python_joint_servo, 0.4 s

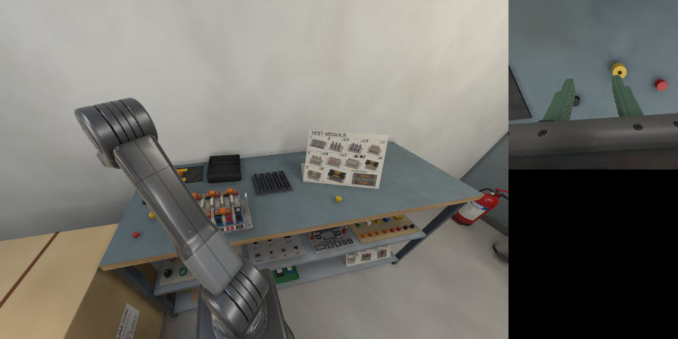R joints -41 47 67 0 66 133, 548 335 126, 0 0 -100, -100 3 0, 45. Torso joints 530. Base. Head -11 38. Camera -83 -14 684, 77 -15 -62, -19 -98 0
arm.servo_j([-0.713, 0.813, 1.175, -0.003, 1.157, 2.319])
arm.gripper.move(0.045)
torso.move(0.530)
base.move(0.000, 0.000, 0.000)
head.move(-0.192, 0.662)

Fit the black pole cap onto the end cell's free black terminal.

arm.servo_j([-0.757, 1.047, 0.883, -0.001, 1.207, 2.363])
